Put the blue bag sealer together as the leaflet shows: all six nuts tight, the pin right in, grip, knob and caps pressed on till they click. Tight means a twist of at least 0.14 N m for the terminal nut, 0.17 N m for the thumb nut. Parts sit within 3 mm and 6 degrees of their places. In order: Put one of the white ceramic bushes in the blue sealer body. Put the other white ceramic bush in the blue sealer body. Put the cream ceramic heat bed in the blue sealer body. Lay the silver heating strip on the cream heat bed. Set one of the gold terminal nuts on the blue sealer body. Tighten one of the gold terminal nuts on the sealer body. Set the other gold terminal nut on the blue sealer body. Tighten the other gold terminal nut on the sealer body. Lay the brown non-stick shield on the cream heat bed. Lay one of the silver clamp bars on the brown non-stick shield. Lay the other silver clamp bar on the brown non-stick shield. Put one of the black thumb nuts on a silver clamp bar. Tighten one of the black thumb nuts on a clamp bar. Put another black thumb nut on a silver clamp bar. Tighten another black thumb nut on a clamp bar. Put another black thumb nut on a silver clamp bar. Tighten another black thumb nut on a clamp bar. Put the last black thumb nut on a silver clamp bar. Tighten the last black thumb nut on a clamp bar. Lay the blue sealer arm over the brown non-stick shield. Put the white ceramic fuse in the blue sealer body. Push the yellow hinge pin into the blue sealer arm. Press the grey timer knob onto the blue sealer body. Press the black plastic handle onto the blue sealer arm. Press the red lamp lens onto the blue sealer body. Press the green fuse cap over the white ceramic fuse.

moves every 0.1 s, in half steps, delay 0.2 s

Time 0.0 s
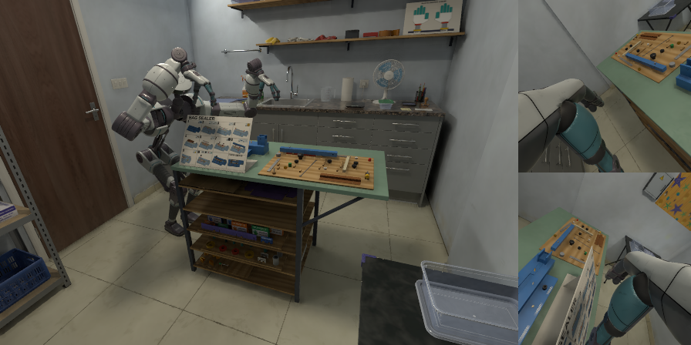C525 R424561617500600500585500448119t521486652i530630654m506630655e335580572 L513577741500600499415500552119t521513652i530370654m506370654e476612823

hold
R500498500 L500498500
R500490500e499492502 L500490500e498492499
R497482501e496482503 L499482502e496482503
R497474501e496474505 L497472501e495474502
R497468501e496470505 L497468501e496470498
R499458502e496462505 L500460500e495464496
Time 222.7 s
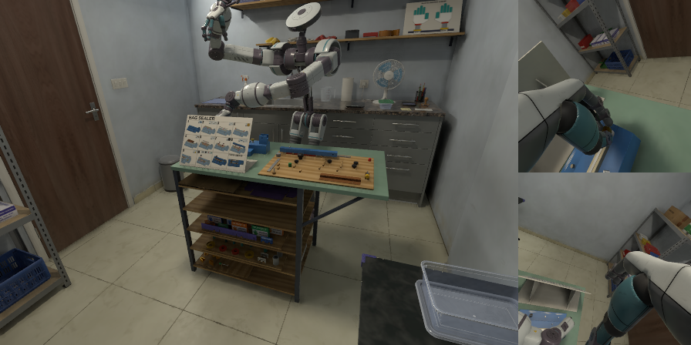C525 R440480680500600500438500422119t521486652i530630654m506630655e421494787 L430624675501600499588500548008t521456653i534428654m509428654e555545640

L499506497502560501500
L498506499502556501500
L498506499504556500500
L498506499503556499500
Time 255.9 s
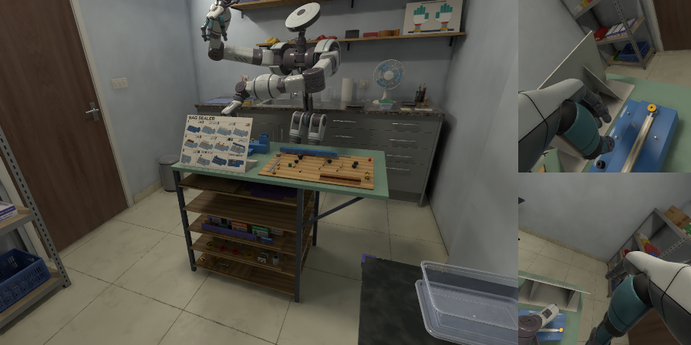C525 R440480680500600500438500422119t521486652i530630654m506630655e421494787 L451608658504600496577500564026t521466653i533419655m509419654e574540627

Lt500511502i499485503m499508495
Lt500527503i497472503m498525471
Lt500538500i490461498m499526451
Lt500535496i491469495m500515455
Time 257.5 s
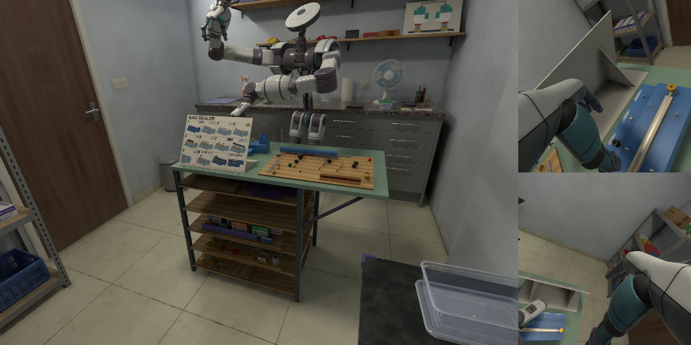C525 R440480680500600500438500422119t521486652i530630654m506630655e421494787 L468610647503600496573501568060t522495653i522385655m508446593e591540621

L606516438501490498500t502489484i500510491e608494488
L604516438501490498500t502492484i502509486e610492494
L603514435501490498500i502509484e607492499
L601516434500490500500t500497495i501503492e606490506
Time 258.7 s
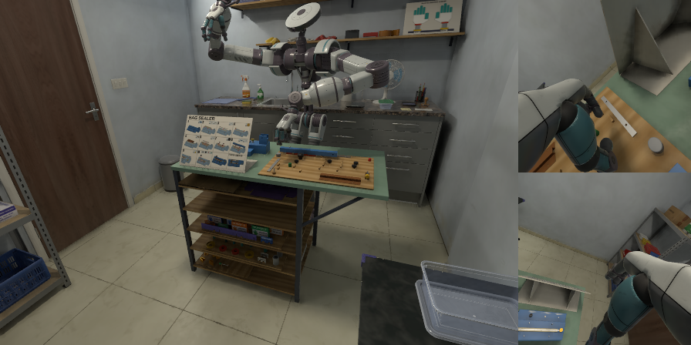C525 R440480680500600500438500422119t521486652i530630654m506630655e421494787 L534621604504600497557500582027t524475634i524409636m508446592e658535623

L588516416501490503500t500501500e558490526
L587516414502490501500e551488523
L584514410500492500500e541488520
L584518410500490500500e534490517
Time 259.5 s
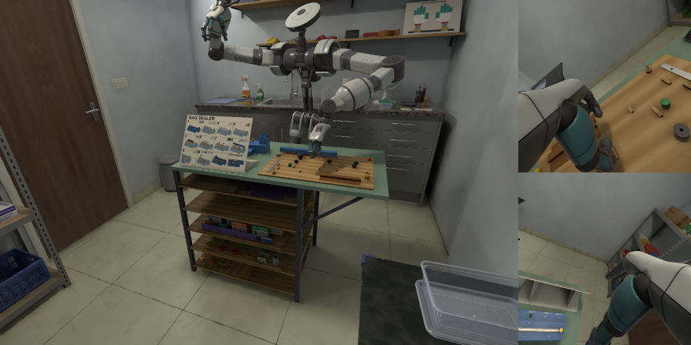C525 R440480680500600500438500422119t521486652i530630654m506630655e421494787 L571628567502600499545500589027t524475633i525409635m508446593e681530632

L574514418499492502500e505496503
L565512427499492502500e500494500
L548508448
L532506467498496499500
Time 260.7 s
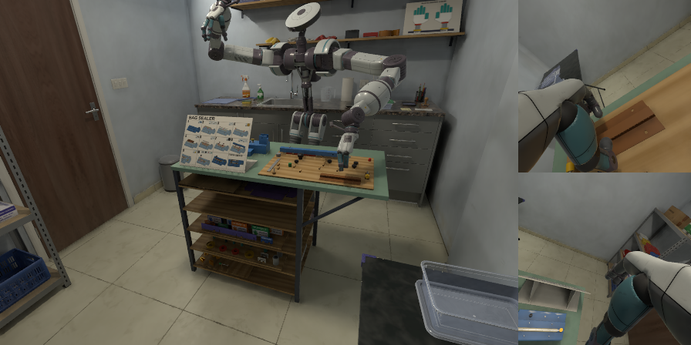C525 R440480680500600500438500422119t521486652i530630654m506630655e421494787 L595633540500600500535500594026t524474633i525410635m508446593e682530633

L495544497i500505500
L498530499t500498500i500505500
Lt500498500i500505500
L500504500t500497500i501505500
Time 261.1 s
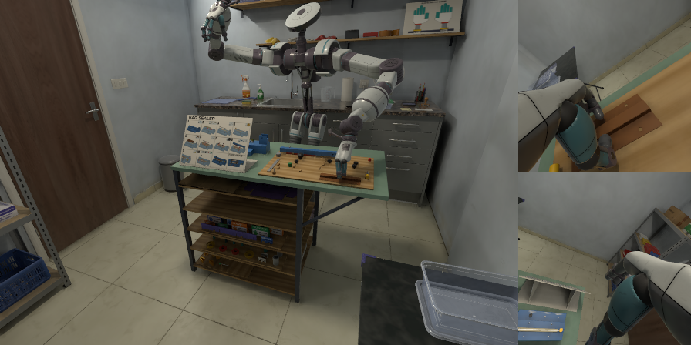C525 R440480680500600500438500422119t521486652i530630654m506630655e421494787 L594643539501600500536500593018t524469633i526416635m508446593e678534631

L500500500t500497500i501505500
Lt500496500i501505500
Lt500496500i500505500
Lt500496500i499500500
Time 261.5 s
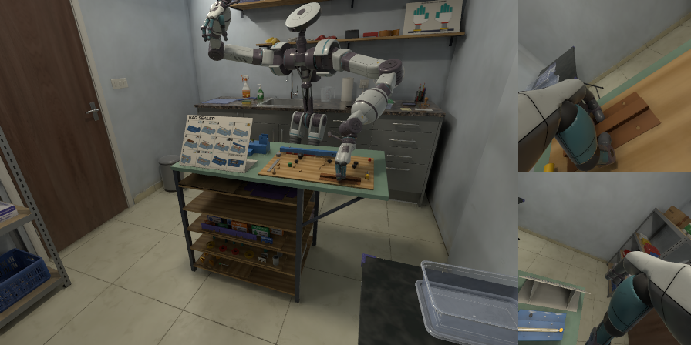C525 R440480680500600500438500422119t521486652i530630654m506630655e421494787 L593644539500600500536500593011t524466634i527422635m508446593e677535631

Lt500498498i500503498m500500499
Lt500495497i501506497m500501496
L500498500t501492496i502510495
L500480500m500500496
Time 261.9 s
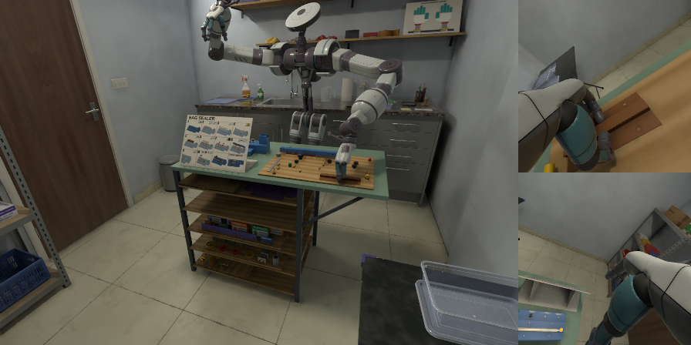C525 R440480680500600500438500422119t521486652i530630654m506630655e421494787 L593644539500600500535500593008t524463634i526424636m508446593e677535631

L496458503t501490497i502510496m500500496
L476444522m500500496e514474503
L452444543502498501500m500500496
L432458560m500500496
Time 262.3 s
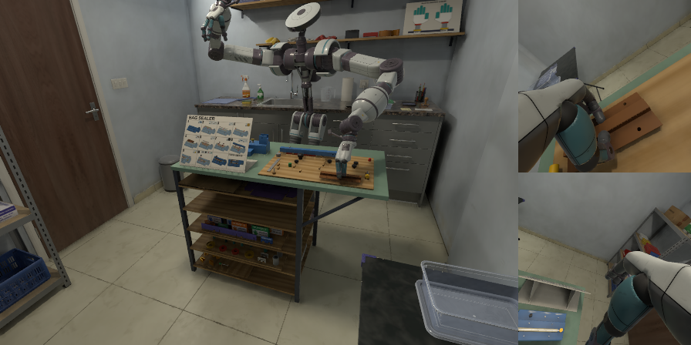C525 R440480680500600500438500422119t521486652i530630654m506630655e421494787 L593640539500600500535500594007t524463633i527426635m508446587e679533632

L421472570
L416480575500500500500m501500496
L416480575e477500489
L418480576e469500485
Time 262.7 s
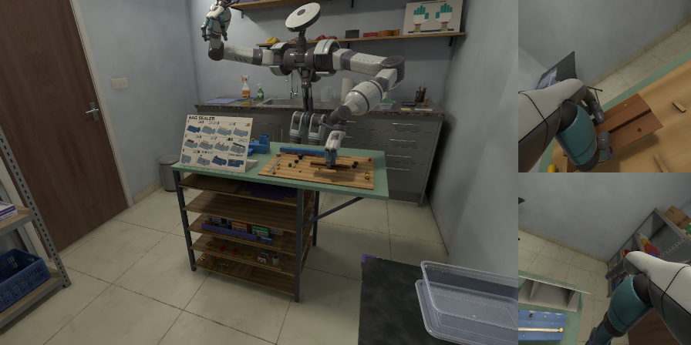C525 R440480680500600500438500422119t521486652i530630654m506630655e421494787 L581631551500600500535500594006t524463633i527426636m508446582e680531631

L416478575m500498499e466502483
L420484577e462508481
L417480573e459506480
L417478573500498500500
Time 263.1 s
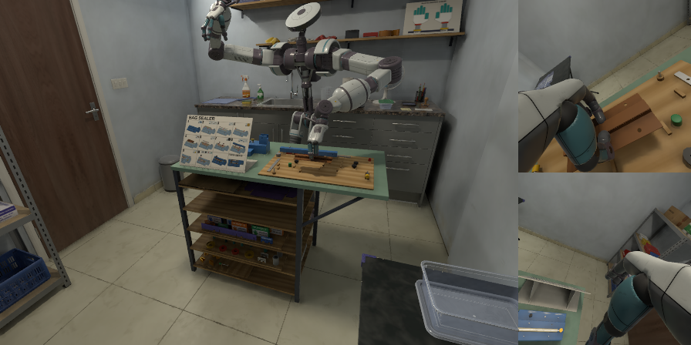C525 R440480680500600500438500422119t521486652i530630654m506630655e421494787 L563627567500600500534500594006t524463633i527426636m509445579e674531629

L416480575
L418480576
L418480576e435508479
L418480576e428504478
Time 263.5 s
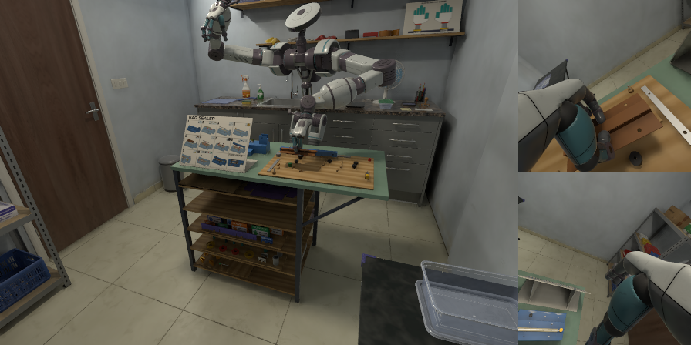C525 R440480680500600500438500422119t521486652i530630654m506630655e421494787 L546623583500600499533501594007t524463633i527426636m509444579e665534625

L416478575e423508480
L419482574501498498500e420512481
L418480576e417510484
L418480576e412510488
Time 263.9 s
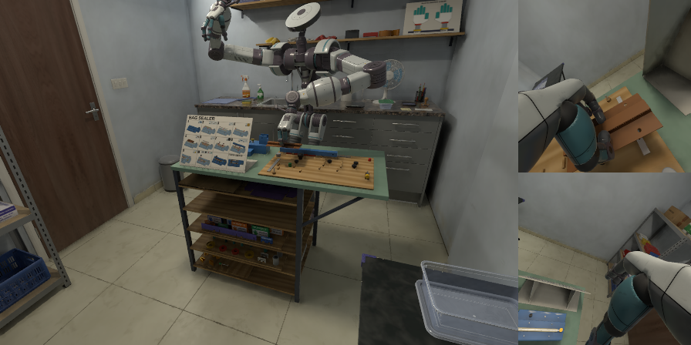C525 R440480680500600500438500422119t521486652i530630654m506630655e421494787 L529618599500600499533501594007t524463633i527426636m509444579e650536620

L418478576500500500500e409510491
L418480576e405510494
L418480576e402510496
L417478573e399506502
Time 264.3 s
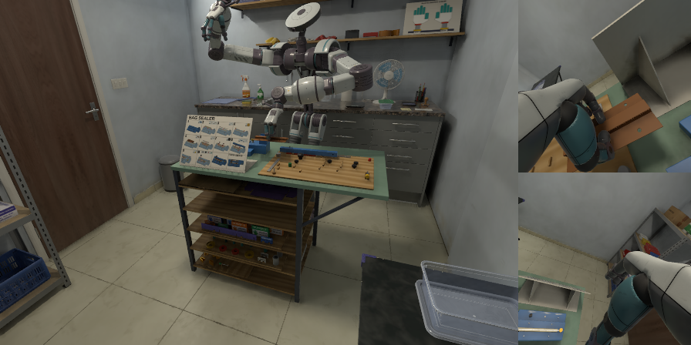C525 R440480680500600500438500422119t521486652i530630654m506630655e421494787 L511614615500600500533500595007t524463633i527426636m509444579e631538618

L417480573e396506507
L418478576500498500500e395506513
L420480577e395506518
L418480576e396504522
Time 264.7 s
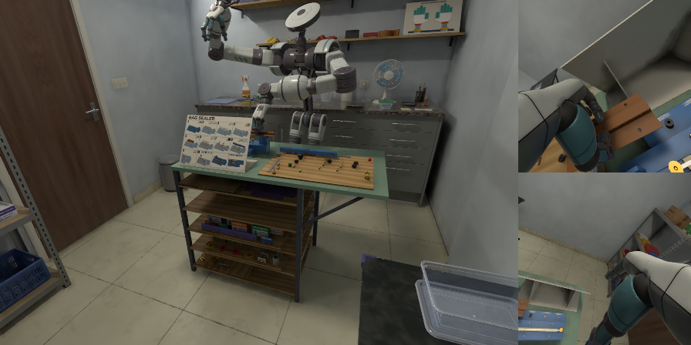C525 R440480680500600500438500422119t521486652i530630654m506630655e421494787 L494610631500600500533500595007t524463633i527426636m509444579e610540618

L418482576e396504527
L418486576e396506531
L419500574e399512537
L426528569e410524543
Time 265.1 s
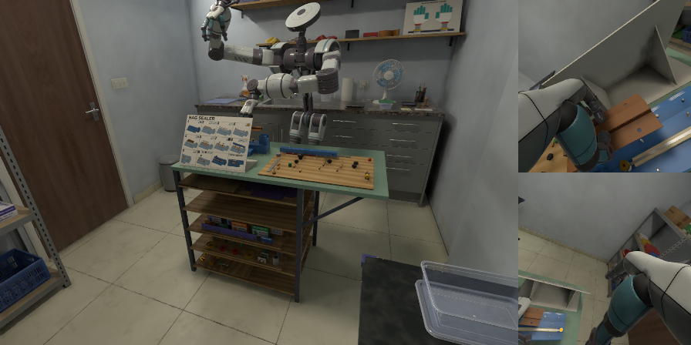C525 R440480680500600500438500422119t521486652i530630654m506630655e421494787 L477605648500600500532500595007t524463633i527426636m509444579e588541623

L438554559e427534544
L460578541e453544537
L479588521e475548528
L493574505e492538516
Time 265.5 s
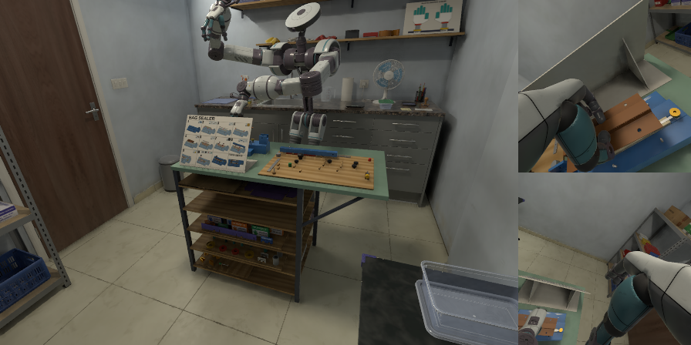C525 R440480680500600500438500422119t521486652i530630654m506630655e421494787 L461611662501600500532500595007t524463633i527426636m509444579e569545631

L500552500e500526509
L503526499
hold
hold
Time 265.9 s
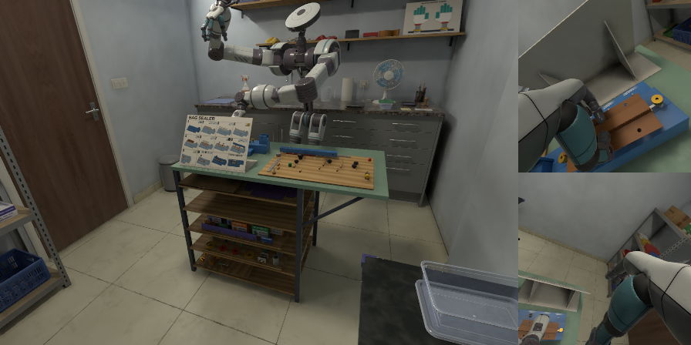C525 R440480680500600500438500422119t521486652i530630654m506630655e421494787 L458626665501600500532500595007t524463633i527426636m509444579e565553636

hold
L500500500500498500500
L497502496500494500500
L495504496500492500500
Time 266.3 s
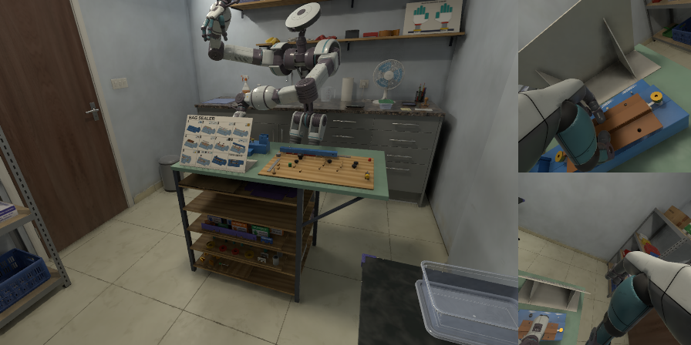C525 R440480680500600500438500422119t521486652i530630654m506630655e421494787 L458627665500600500532500595007t524463633i527426636m509444579e566554636

L497506496501494498500
L498508499t502491497i502511494
L500510500
L500512500
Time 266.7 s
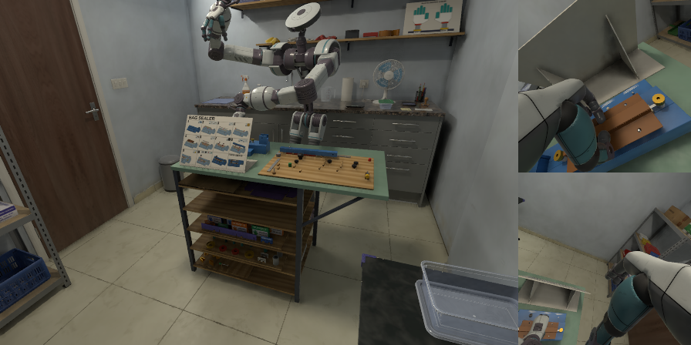C525 R440480680500600500438500422119t521486652i530630654m506630655e421494787 L457628664501600500527500596007t524463633i527426636m509444579e565555637

L500510500
L500510500
L500510500
L500510500
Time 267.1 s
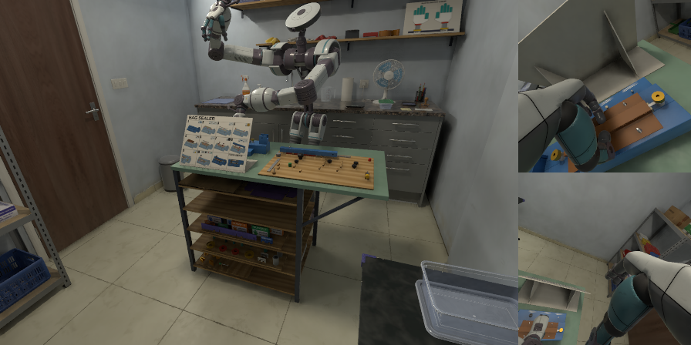C525 R440480680500600500438500422119t521486652i530630654m506630655e421494787 L457630664501600500527500596007t525463633i527426636m509444579e564556637

L500508500
L500498500
hold
hold
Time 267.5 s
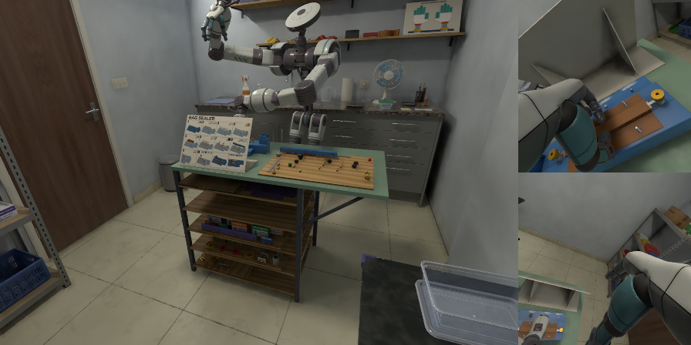C525 R440480680500600500438500422119t521486652i530630654m506630655e421494787 L457631664501600500527499596007t525463633i527426636m509444579e565557638

hold
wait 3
L500502500
L500504500499500502500
hold
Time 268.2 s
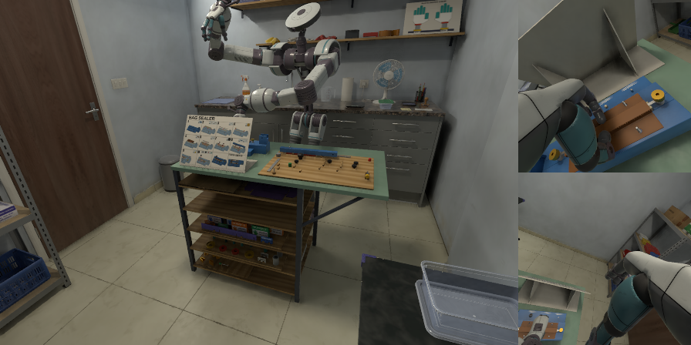C525 R440480680500600500438500422119t521486652i530630654m506630655e421494787 L457631664501600500527500596007t525463634i527427636m509444579e565557638

L500506500
L500500500
hold
hold
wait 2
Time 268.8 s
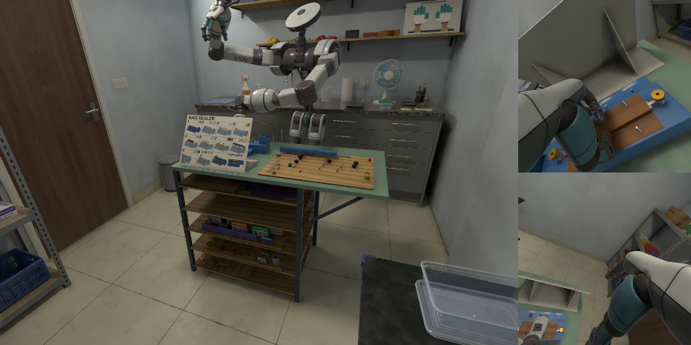C525 R440480680500600500438500422119t521486652i530630654m506630655e421494787 L458631664500600500527500596007t525463633i527427636m509444579e565557638

hold
Lt501494498i501507496
Lt500498499i500502499
Lt500501500i500499500
hold
Lt500501500i500499500
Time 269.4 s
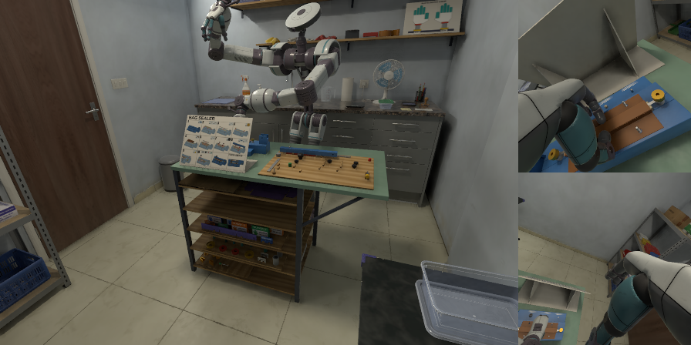C525 R440480680500600500438500422119t521486652i530630654m506630655e421494787 L457631664500600500527500596007t525463633i527426636m509444579e565557638

Lt500502500i500499500
Lt500504500i499496500
Lt500507501i499491500m500501505
Lt500508500i499489499m500502509
Li499491499m499502509
Lt500502500i499495500m499500507
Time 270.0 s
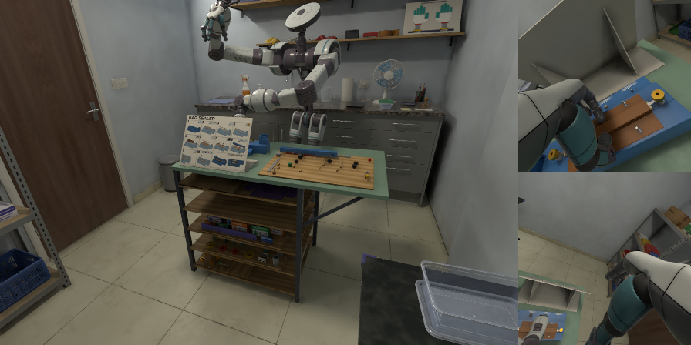C525 R440480680500600500438500422119t521486652i530630654m506630655e421494787 L457631664500600500527500596015t525468633i527421636m509444580e565557638

Lt500499500m500499505
L499496502
L500480500m500500502
L502460496500502500500
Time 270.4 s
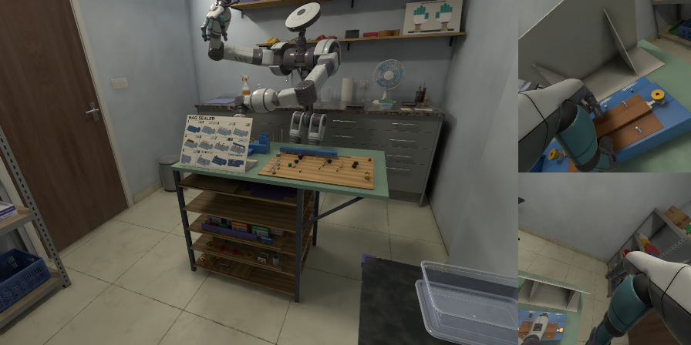C525 R440480680500600500438500422119t521486652i530630654m506630655e421494787 L457631664500600500527500596023t525473634i525412635m508446591e565557638

L511436487500508500500
L523428476500516500500e536452462
L543448450500532500500e577448447
L564480429501546498500e615456438
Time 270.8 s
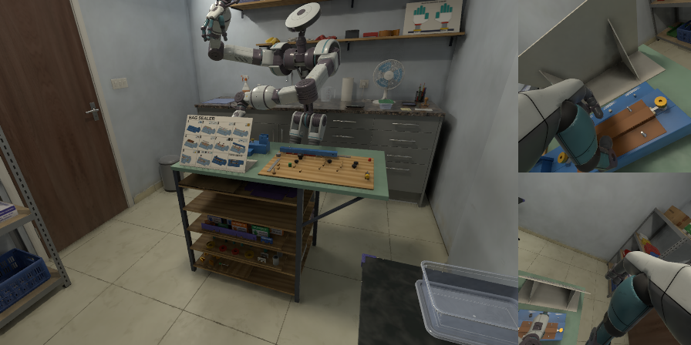C525 R440480680500600500438500422119t521486652i530630654m506630655e421494787 L458623664500600500530500595023t525472633i525412635m509446593e567554635

L574502418503552499500e637466443
L575512416502552501500e642472452
L572514417501552503500e640472464
L573516420502554501500e636472473
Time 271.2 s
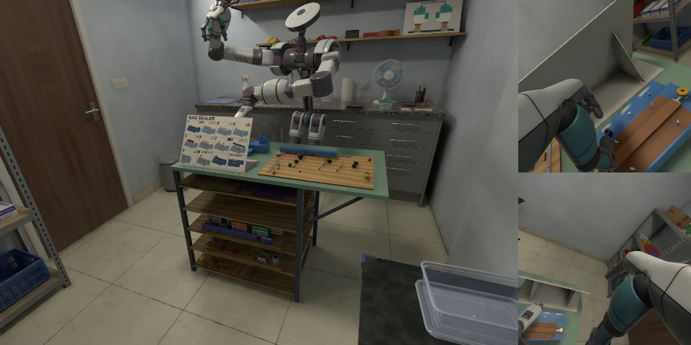C525 R440480680500600500438500422119t521486652i530630654m506630655e421494787 L470617651501600499556500583023t525472633i525412635m508446593e587544624

L573514420502554501500e627468482
L574516418504552502500e615464488
L574516418504552502500e601458494
L571516419504552502500e581456498
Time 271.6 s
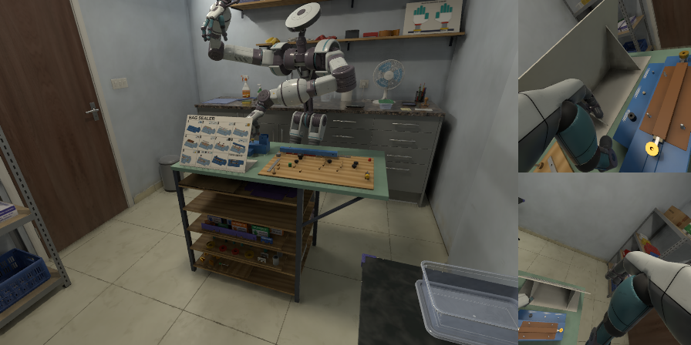C525 R440480680500600500438500422119t521486652i530630654m506630655e421494787 L484619634500600498584501555023t525472633i525412635m508446593e615538617

L559512429502546501500e556450499
L551512441502538501500e532450498
L546508447502534501500e525462499
L544508446502532501500e526482502
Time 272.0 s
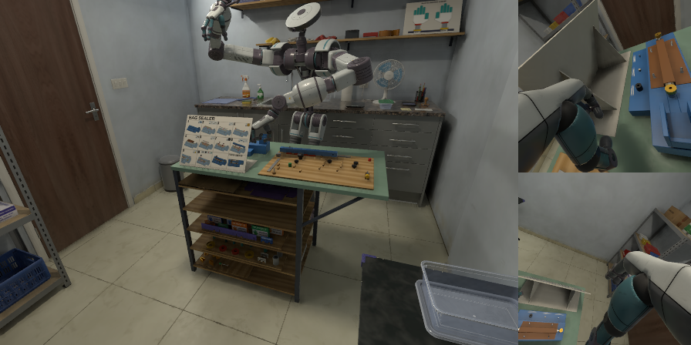C525 R440480680500600500438500422119t521486652i530630654m506630655e421494787 L499622617499600499598501521023t525472633i525412635m508446593e632528616

L543510448502530501500e527512504
L543510448502530501500e534544508
L545520449503532499500e534566512
L547530450500534500500e521566512
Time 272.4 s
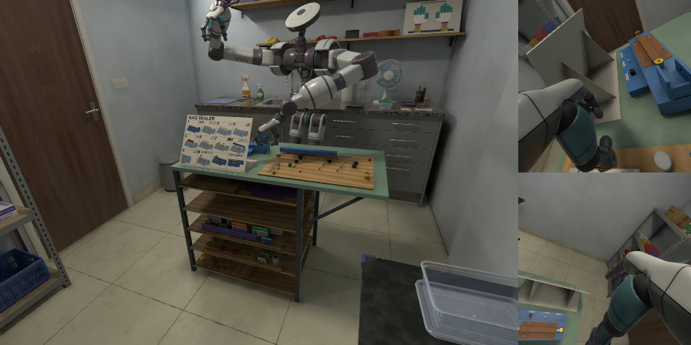C525 R440480680500600500438500422119t521486652i530630654m506630655e421494787 L508624607498600500600502496023t525472633i525412635m508446593e637524617

L535534461500526500500e506544510
L516534481500512500500
L502526496
hold
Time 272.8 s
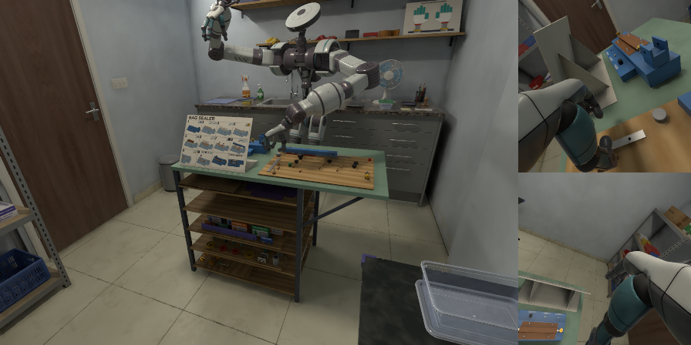C525 R440480680500600500438500422119t521486652i530630654m506630655e421494787 L517629596497600501597503475023t525472633i525412635m508446593e642536619

hold
L502500501
hold
hold
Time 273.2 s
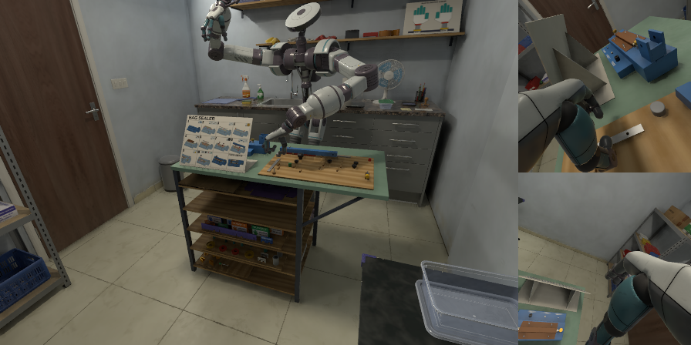C525 R440480680500600500438500422119t521486652i530630654m506630655e421494787 L517632596497600501596503473023t525472633i525412635m508446593e642538619

hold
L501500498
hold
hold
L502516501t500499500i500501500
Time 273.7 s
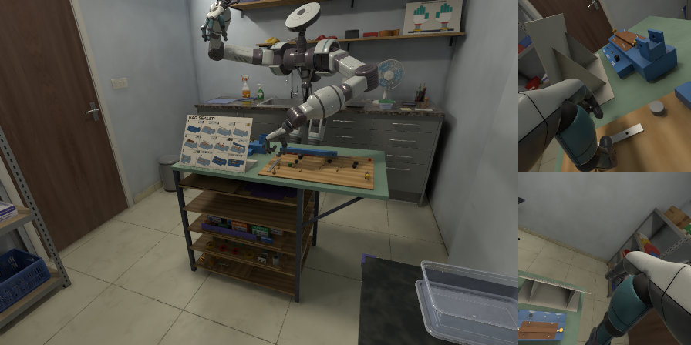C525 R440480680500600500438500422119t521486652i530630654m506630655e421494787 L517632596497600500596503473023t525472633i525412635m508446593e642538619

L503534504t499496500i500504500
L503552504t499495500i500505500
L502556501t500496500i501505500e487526503
L502550501i500505500e487520503
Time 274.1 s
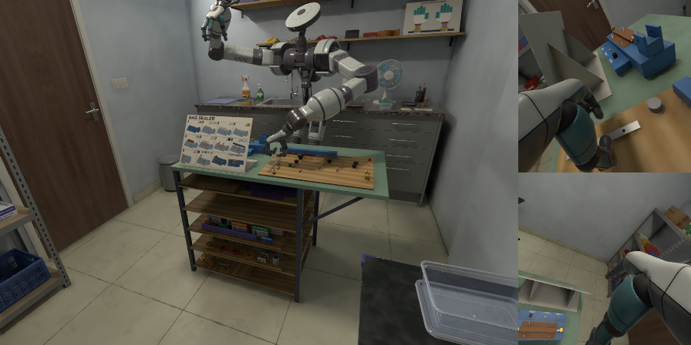C525 R440480680500600500438500422119t521486652i530630654m506630655e421494787 L518637596498600501596503473019t524470633i525414635m508446593e641540619

L502532501t500498500i500505500
L501514498t500498500i501505500
L502506501t500497500i501505500
Lt500497500i501505500
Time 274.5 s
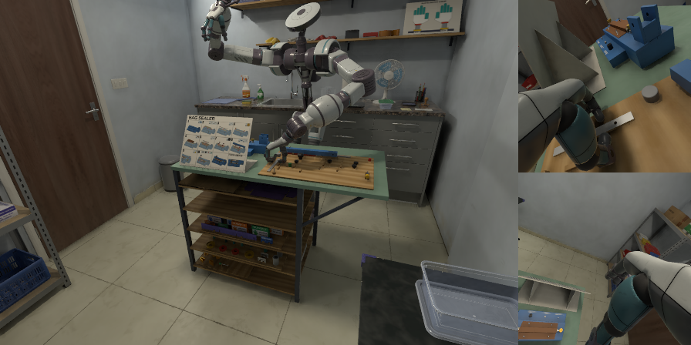C525 R440480680500600500438500422119t521486652i530630654m506630655e421494787 L518645596497600501596503473012t524466633i526420635m508446593e639545620

Lt500497500i500505500
Lt500496500i500505500
Li500505501
Lt500496500i501504501
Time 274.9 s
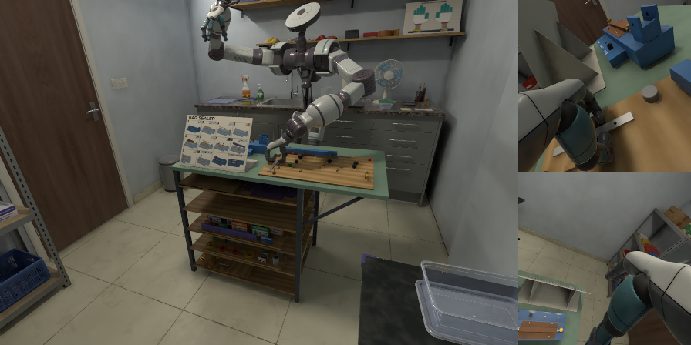C525 R440480680500600500438500422119t521486652i530630654m506630655e421494787 L518645596497600501596503474007t524463633i527426635m508446593e639545620

Lt500496500i501505501
Lt500500499i500501499
Lt500497498i500503498m500500499
Lm500500497
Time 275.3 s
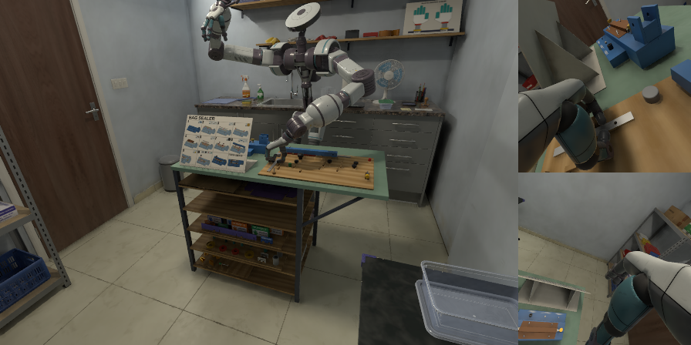C525 R440480680500600500438500422119t521486652i530630654m506630655e421494787 L518645596497600501596503474003t524460634i527429636m508446593e639545620

Lt501496499i501504499m500501496
Lm500500496
Lm500500497
hold
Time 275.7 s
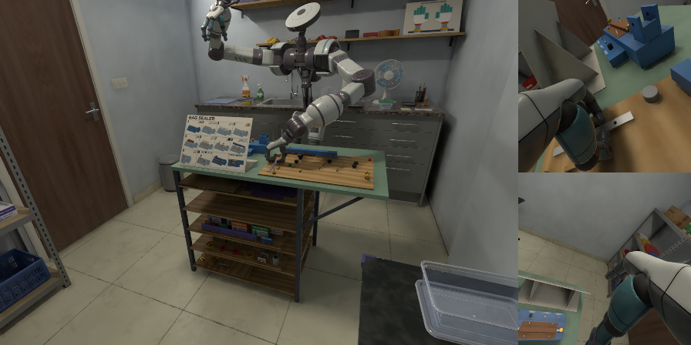C525 R440480680500600500438500422119t521486652i530630654m506630655e421494787 L518645596497600501596503474002t524460633i527429635m509446589e639545620

L505506503
L508506511
L514506520
L517504529
L516504530
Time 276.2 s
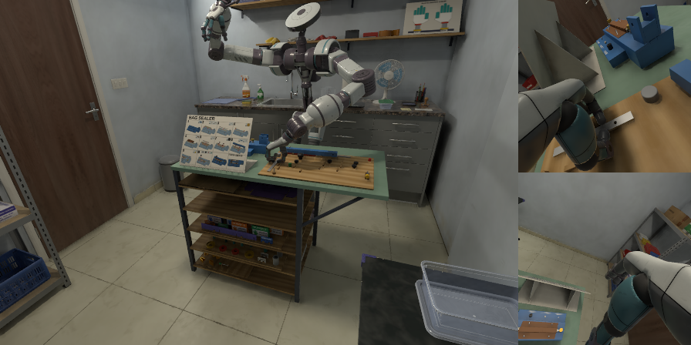C525 R440480680500600500438500422119t521486652i530630654m506630655e421494787 L518645597497600500596503474002t524460633i527429635m509446587e640545620

L515504528
L514504522
L509504513
L504504506
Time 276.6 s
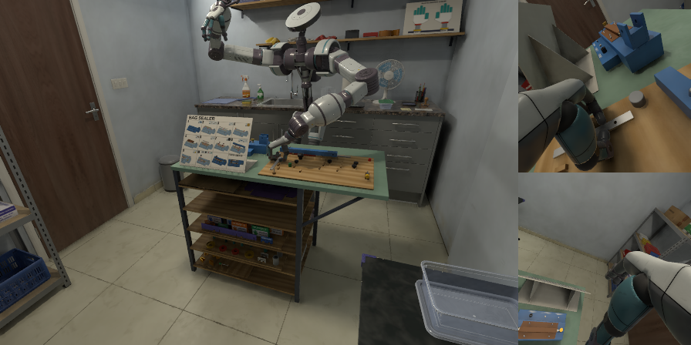C525 R440480680500600500438500422119t521486652i530630654m506630655e421494787 L521645602497600500596503474002t524460633i527429635m509446587e644544621

hold
hold
L500500500
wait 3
Lt500498499i500503499m500500499
Lt500499500i500501500m500500499
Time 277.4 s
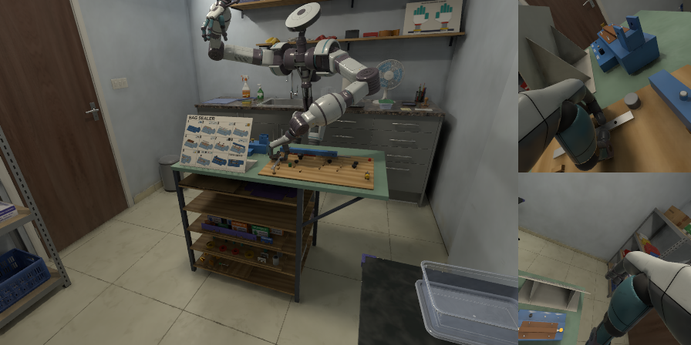C525 R440480680500600500438500422119t521486652i530630654m506630655e421494787 L522645604497600500596503473002t524460633i527429636m509446587e645544621

Lt500501500i500499500m500500501
Lm500500501
Lt500502500i500498500
Lt500502500
Lt500504500i499495500
Lt500507501i498488499m500500502
Lt500509501i498484499m500500504
Lt500509500m500500504
Li499495500m500500503
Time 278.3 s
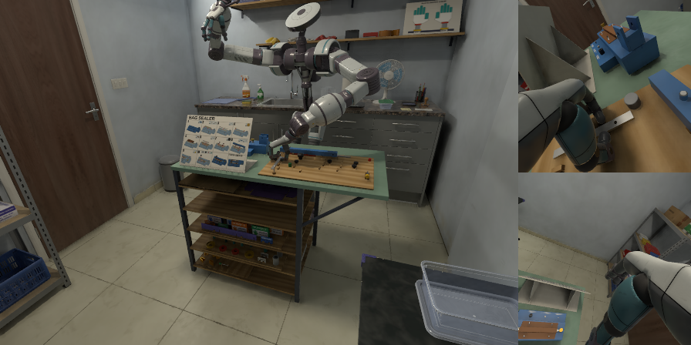C525 R440480680500600500438500422119t521486652i530630654m506630655e421494787 L522645604497600500596503473010t524465633i526422635m509446588e645544621

hold
L500494500t500499500
L500480500i500501500
L498464495
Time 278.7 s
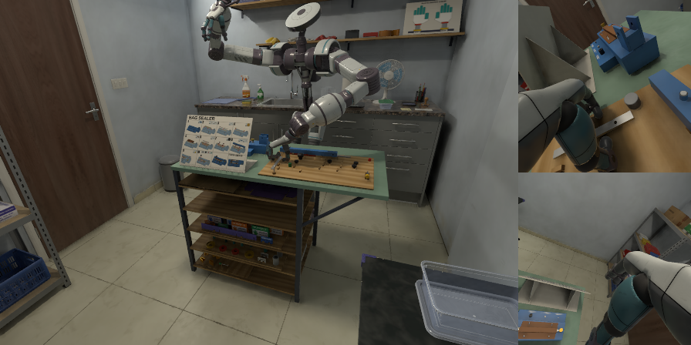C525 R440480680500600500438500422119t521486652i530630654m506630655e421494787 L522645604498600500596503473025t524474633i525411635m509446592e645544621

L494450481
L490450471m500500501
L487464467
L490484475e485492495
